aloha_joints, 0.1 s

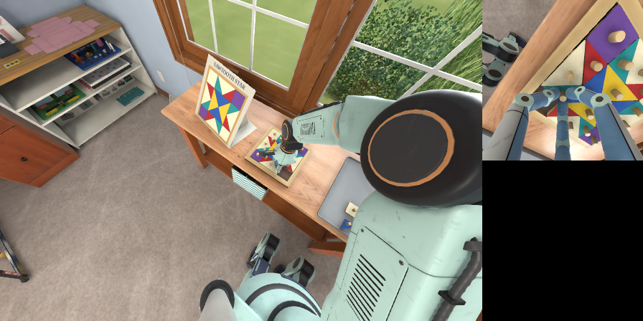R joints -36 33 104 -12 35 33, 372 291 42, 0 -1 -100, 98 22 0, 12, tips 0 -14 147, 12 7 146, -12 7 146. Torso joints 150. Base. Camera 32 247 689, 35 27 -90, 60 -80 0
[-0.627, 0.570, 1.820, -0.215, 0.603, 0.574, 0.08, 0.000, -0.014, 0.147, 0.012, 0.007, 0.146, -0.012, 0.007, 0.146, 0.150, 0.000, 0.000, 0.000]

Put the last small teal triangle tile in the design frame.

[-0.626, 0.570, 1.820, -0.215, 0.603, 0.574, 0.13, 0.000, -0.017, 0.146, 0.016, 0.009, 0.146, -0.015, 0.008, 0.146, 0.150, 0.000, 0.000, 0.000]
